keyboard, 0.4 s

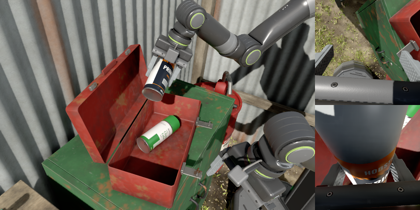R 15 395 635, -39 92 -7, 91 37 -18, 65. L 166 473 277, -27 96 7, -45 -19 87, 110. Camera 670, 1 63 78, 100 -2 0

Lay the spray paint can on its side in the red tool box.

R> a8 r32 s91 k18 e16 l8 x10
